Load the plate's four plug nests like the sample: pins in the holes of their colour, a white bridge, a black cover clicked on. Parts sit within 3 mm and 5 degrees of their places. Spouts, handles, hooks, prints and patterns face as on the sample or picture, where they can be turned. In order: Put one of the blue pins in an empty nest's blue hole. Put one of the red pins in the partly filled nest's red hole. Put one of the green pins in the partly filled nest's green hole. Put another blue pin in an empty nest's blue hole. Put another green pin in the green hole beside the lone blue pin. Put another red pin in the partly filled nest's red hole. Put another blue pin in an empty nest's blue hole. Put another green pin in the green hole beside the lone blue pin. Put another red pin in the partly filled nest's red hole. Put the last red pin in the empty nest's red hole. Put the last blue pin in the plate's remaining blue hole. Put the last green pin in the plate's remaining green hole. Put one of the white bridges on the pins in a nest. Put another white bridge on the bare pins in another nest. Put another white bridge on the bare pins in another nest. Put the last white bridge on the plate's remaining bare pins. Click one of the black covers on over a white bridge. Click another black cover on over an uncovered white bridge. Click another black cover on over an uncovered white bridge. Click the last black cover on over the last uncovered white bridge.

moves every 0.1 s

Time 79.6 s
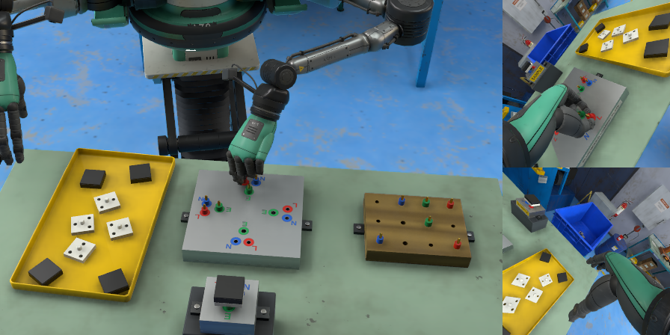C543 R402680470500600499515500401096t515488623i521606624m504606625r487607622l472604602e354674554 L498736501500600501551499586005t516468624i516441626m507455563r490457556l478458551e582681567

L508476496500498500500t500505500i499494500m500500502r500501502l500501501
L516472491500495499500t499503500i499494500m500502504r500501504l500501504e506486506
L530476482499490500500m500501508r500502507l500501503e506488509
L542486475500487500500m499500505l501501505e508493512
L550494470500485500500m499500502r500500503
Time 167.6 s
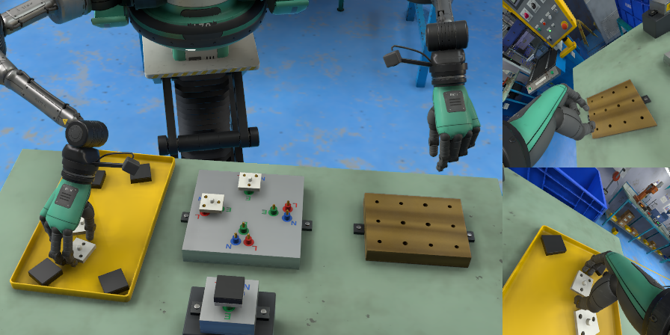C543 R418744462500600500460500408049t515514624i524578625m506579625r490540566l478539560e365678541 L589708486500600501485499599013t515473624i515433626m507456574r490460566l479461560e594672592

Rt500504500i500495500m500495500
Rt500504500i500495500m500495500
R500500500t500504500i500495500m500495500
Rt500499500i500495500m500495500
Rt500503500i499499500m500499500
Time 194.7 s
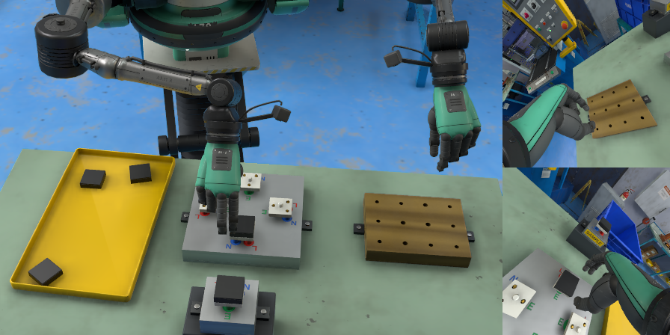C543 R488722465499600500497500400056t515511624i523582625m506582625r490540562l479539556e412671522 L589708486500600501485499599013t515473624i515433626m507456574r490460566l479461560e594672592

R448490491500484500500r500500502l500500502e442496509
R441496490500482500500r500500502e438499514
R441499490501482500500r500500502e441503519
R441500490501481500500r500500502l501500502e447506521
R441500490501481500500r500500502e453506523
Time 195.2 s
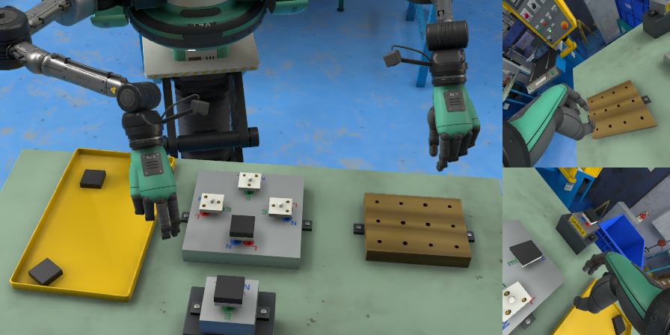C543 R458721459499600499529500404055t515511624i523582625m506582625r490540565l479539558e383672529 L589708486500600501485499599013t515473624i515433626m507456574r490460566l479461560e594672592

R441501490500481500500r500500502e458507524
R441499489500482499500l500500501e465506523
R441500489500482500500e471507522
R442499489500481500500e478507518
R442501490501481500500e484506514
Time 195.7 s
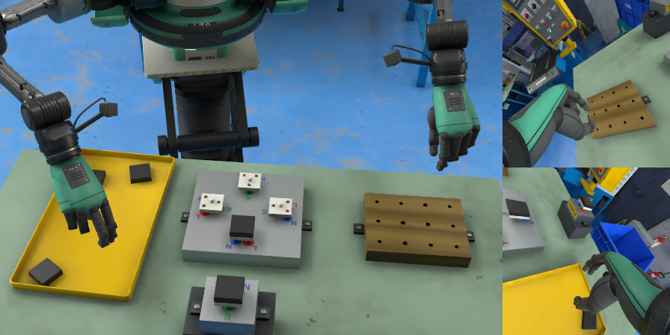C543 R428720454500600499558499419055t515511624i523582625m506582625r490540566l479539559e366675541 L589708486500600501485499599013t515473624i515433626m507456574r490460566l479461560e594672592

R443504490501482500500
R449511491500484500500
R458521492500486500500
R472531495500490501500
R484534497499494501500
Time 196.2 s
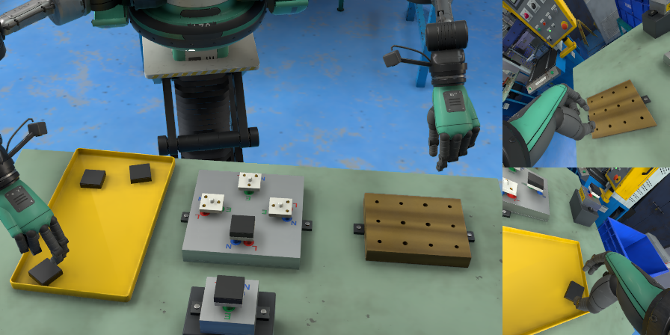C543 R407730450500600500575500434055t515511624i523582625m506582625r490540566l479539559e363680544 L589708486500600501485499599013t515473624i515433626m507456574r490460566l479461560e594672592

R493529499
R497521500500499500500
R500511500
hold
hold
hold
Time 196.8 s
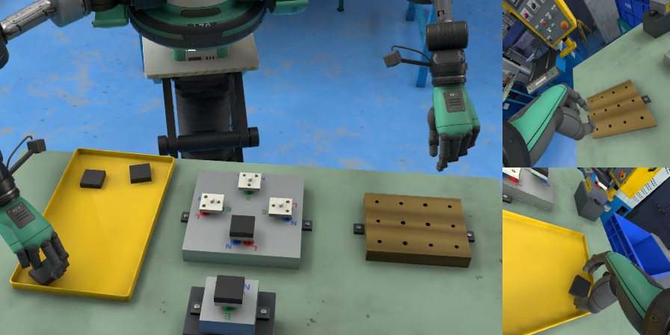C543 R406738450500600499576500435055t515511624i523582625m506582625r490540566l479539559e363684543 L589708486500600501485499599013t515473624i515433626m507456574r490460566l479461560e594672592

hold
R499503501
R499506501
R499510501
R500510501
R500510501
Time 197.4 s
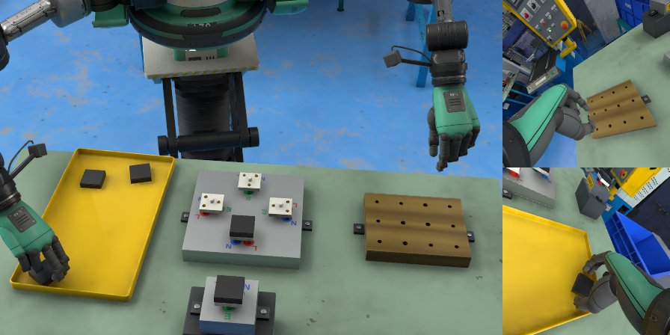C543 R406741450500600500576500435055t515511624i523582625m506582625r490540566l479539559e363685544 L589708486500600501485499599013t515473624i515433626m507456574r490460566l479461560e594672592

R500507500e501499499
R500504500
R500501500
hold
hold
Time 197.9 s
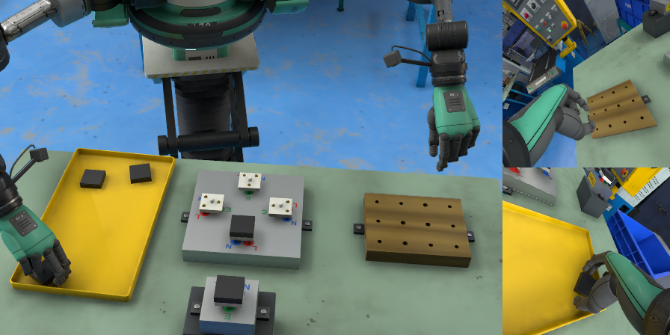C543 R406744450500600499576500435055t515511624i523582625m506582625r490540566l479539559e363685543 L589708486500600501485499599013t515473624i515433626m507456574r490460566l479461560e594672592

Rt500503500i500497500m500498500
Rt500505500i500495500m500496500
Rt500505500
Rt500505500i500495500m500496500
Rt500504500i500495500m500496500
Rt500504500m500496500
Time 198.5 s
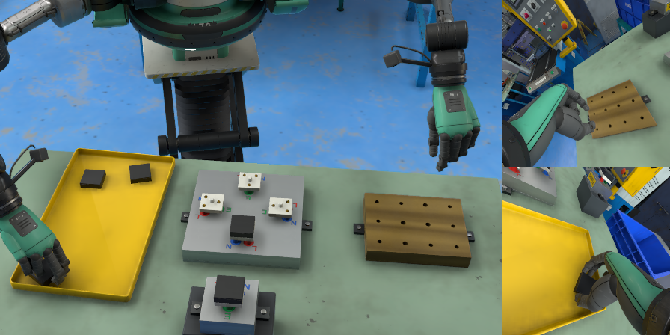C543 R406744450500600499576500435043t515517624i523575625m506576625r490540566l479539559e363685543 L589708486500600501485499599013t515473624i515433626m507456574r490460566l479461560e594672592

Rt500499500i500501500m500496500
Ri500501500m500496500
Rt500507499i500496500m500498500
Rt501522496i499489498m500493498r500500497l500500498
Rt503535490i499483496m499487495l501500497
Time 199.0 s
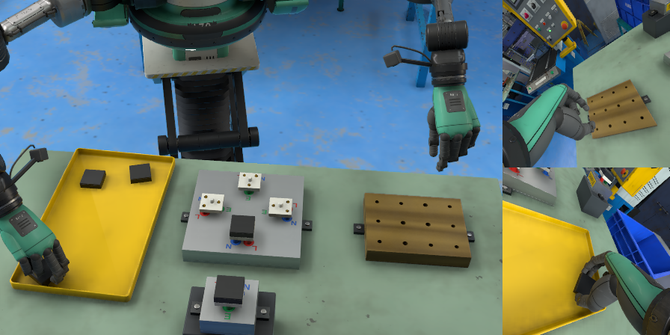C543 R406744450500600499576500435040t515519624i524573625m506574625r490540566l479539559e363685543 L589708486500600501485499599013t515473624i515433626m507456574r490460566l479461560e594672592

Rt503535489i498483496m499485495r500500497
R500499500t503535488i498481495m499483494r500500497l501501497
R500494500r500500497
R500487500r500500497l500500498
R501476501r500500497l500500498
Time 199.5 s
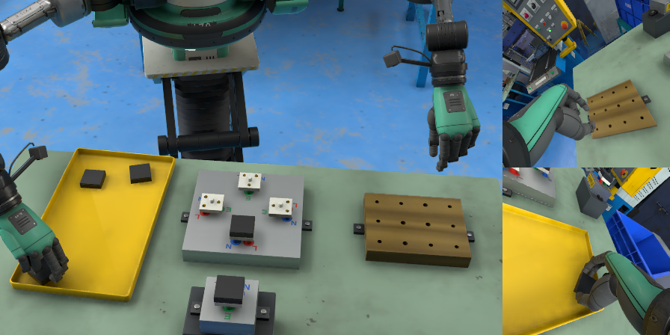C543 R406741450500600499576500435038t515520624i523573625m506573625r490540561l479540555e363684543 L589708486500600501485499599013t515473624i515433626m507456574r490460566l479461560e594672592

R503467502500499500500
R512460505500497500500r500501497l500501498
R523460510500495500500
R536469516500492500500
R544481521500490500500r499501499l500501499e502491497
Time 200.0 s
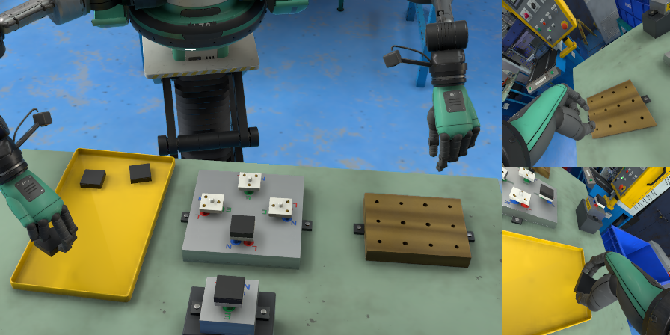C543 R414724454500600499580500440038t515520624i523573625m506573625r490541557l479541552e362679544 L589708486500600501485499599013t515473624i515433626m507456574r490460566l479461560e594672592

R549493523500488500500
R550497524500488500500
R550499524501488500500r500502499
R549500524501488500500
R550500523500488499500e514499488
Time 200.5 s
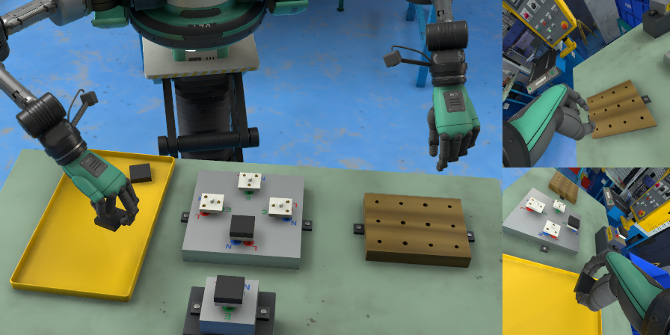C543 R439722466499600499591500459038t515520624i523573625m506573625r490543556l478541551e366678540 L589708486500600501485499599013t515473624i515433626m507456574r490460566l479461560e594673592

R550500523500488499500e516498487
R550499523500489500500e518498486
R550501524500489500500e521500485
R549501523500488500500e523500485
R548501523500488499500e525500485
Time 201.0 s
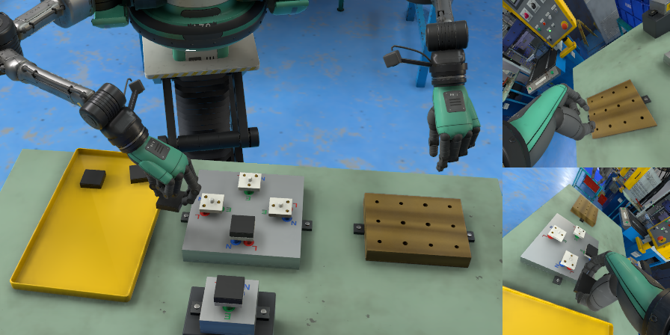C543 R465722478500600499598500478038t515520624i523573625m506573625r490543556l478541551e376678533 L589708486500600501485499599013t515473624i515433626m507456574r490460566l479461560e594672592

R543505521501490499500
R536508517501492500500
R523510511500495500500
R511510506499497500500
R503507502
